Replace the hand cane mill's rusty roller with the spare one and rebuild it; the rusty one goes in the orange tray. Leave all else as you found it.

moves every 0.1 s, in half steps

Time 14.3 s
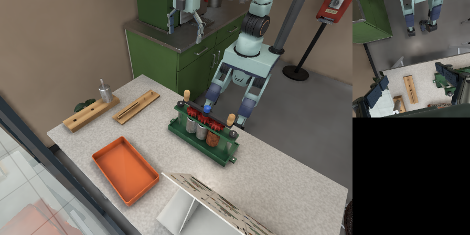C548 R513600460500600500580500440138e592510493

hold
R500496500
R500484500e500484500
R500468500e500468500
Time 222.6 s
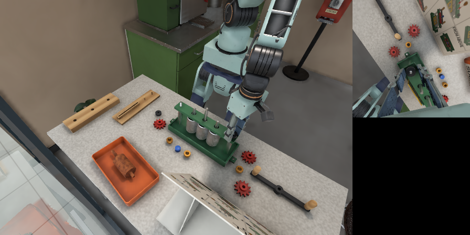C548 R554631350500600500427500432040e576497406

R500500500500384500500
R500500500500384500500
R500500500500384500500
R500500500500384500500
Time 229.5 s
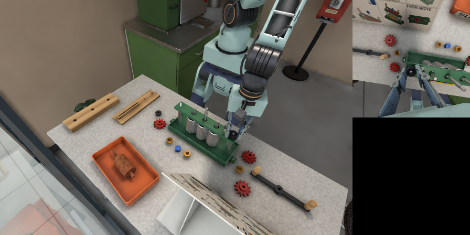C548 R554631350500600500403500525028e584499405

hold
R500500500500502500500
hold
hold
R500500500500500500515
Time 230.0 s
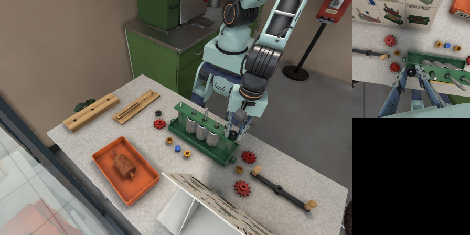C548 R554631350500600500403500526029e584499405

hold
hold
hold
R500496500
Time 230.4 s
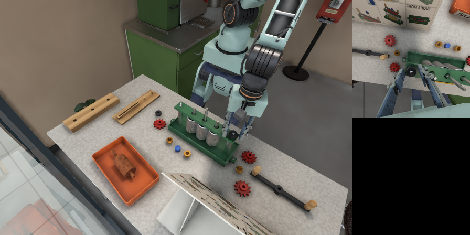C548 R554631350500600500403500526044e584499405

R499472501
R499448501500496500500e510482529
R493442507500470500500e500476535
R484446515500438500500
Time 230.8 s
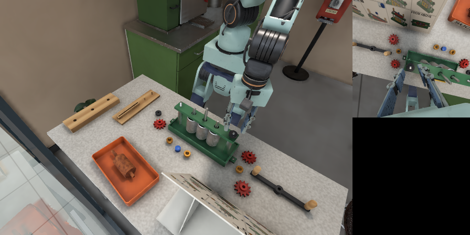C548 R553621350500600499401500510044e584496410

R457450533501412501500
R437452549501400501500
R423462561500398500500
R419474565500404500500
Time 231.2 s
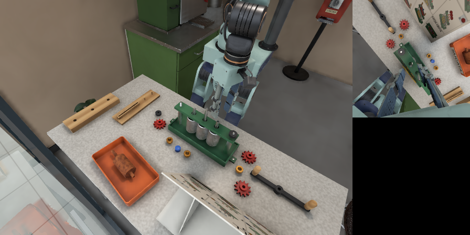C548 R539612362500600499419500441044e573488422

R414486566501406501500
R414494566501410501500
R414504566501414501500
R414510566501416501500
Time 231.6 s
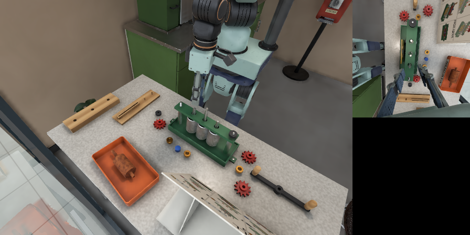C548 R520611376501600499472499404044e563485429

R416520565501418501500
R417528566501416501500
R420538564501418501500
R423546558500418503500
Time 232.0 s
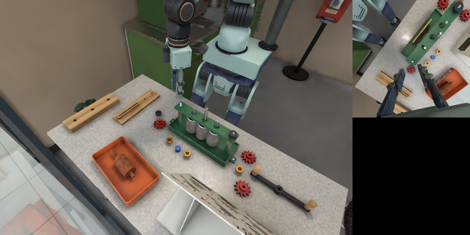C548 R504617389501600500526499404044e554486429

R428558554500420503500
R434568552501422504500
R442578544501424504500
R451586539501426501500
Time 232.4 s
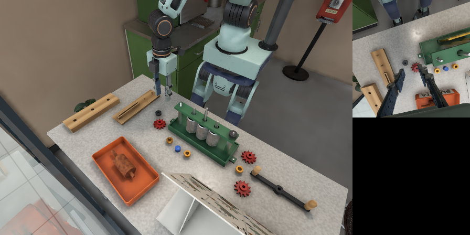C548 R490631399500600500575500434044e539492424

R462596529501432501500
R475598520501438501500
R487584509500452503500
R494562503499468501500
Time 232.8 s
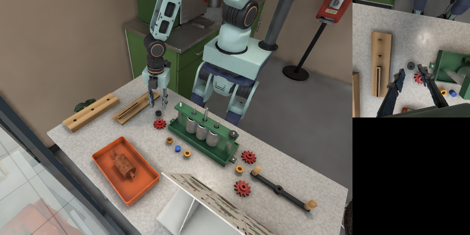C548 R484653404500600500597500476044e521503420

R499534501499484501500
hold
R501500501500500500500
hold
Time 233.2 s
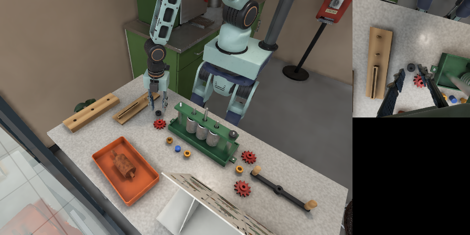C548 R484656404500600500598500481044e517506420

R500504500
R501522501
R501542501
R499534501
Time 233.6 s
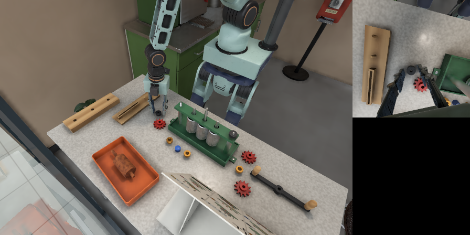C548 R484662405500600500598500481044e514509419

R500516500
hold
hold
hold
R500500500500500500460
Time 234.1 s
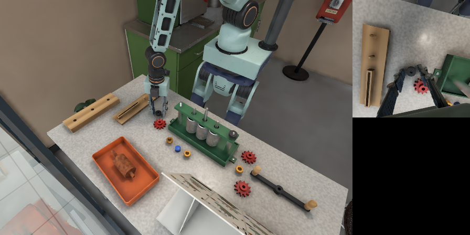C548 R484663405500600500598500481044e513510418

R500500500500500500460
R500500500500500500460
R500500500500500500466
hold
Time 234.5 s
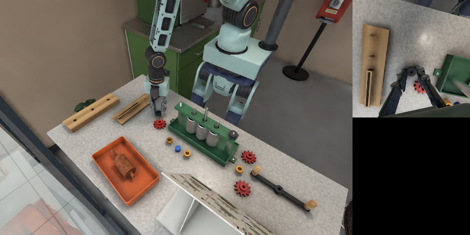C548 R484663405500600500598500481028e513510418

hold
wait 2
R500492500
R500482500500496500500
R501464499500480500500
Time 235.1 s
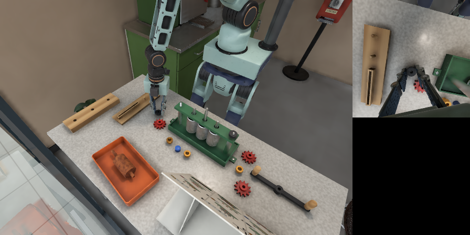C548 R484661405500600500598500482028e514509419

R503446497500460500500
R512426492500436500500
R521412487501416501500
R528410480503404500500
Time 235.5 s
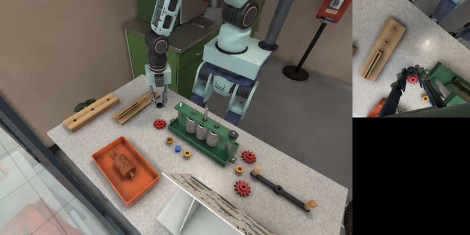C548 R486646403499600499596501527028e522498427

R534416475501400499500
R537428472501400499500
R540436470501398499500
R543446470501398499500
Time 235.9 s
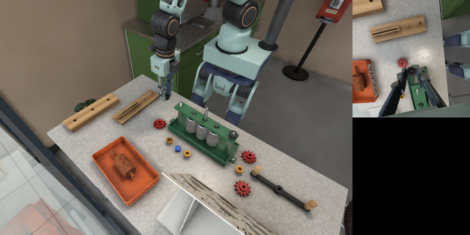C548 R493631398499600500559500581028e533490436

R543454470500396500500
R541466471500398500500
R538476471501398499500e517492507
R534486472501396499500
